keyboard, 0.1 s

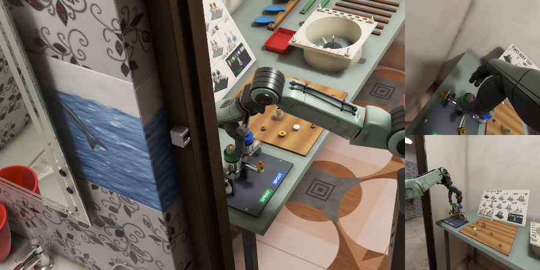R -70 1201 1224, 0 100 1, -84 0 54, 59, tips 20 17 149, 31 96 150, 8 96 150, -13 48 80. Camera 1347, -7 68 73, 99 10 0

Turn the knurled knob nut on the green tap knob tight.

> w9
